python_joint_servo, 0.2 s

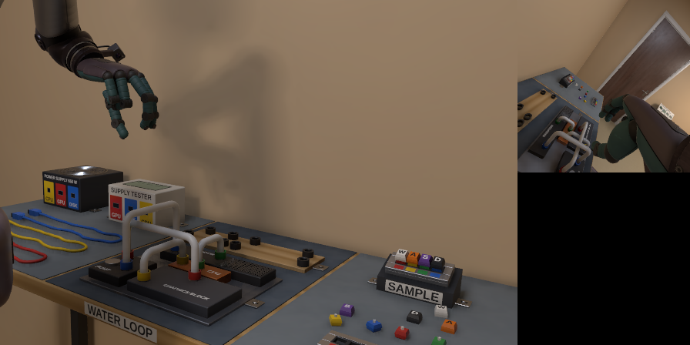R joints -30 38 31 89 125 -107 -34, 426 222 250, 9 -34 -94, 26 -90 35, 45, tips 15 16 124, 24 76 125, 6 77 125, -9 41 66, -22 39 59. Torso joints 691. Camera 20 -558 328, 65 74 -17, 75 -66 4
arm.servo_j([-0.530, 0.659, 0.549, 1.550, 2.180, -1.870, -0.600])
arm.gripper.move(0.045)
arm.move_thumb(0.015, 0.016, 0.124)
arm.move_index(0.024, 0.076, 0.125)
arm.move_middle(0.006, 0.077, 0.125)
arm.move_ring(-0.009, 0.041, 0.066)
arm.move_little(-0.022, 0.039, 0.059)
torso.move(0.691)

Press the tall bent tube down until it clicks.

finish()
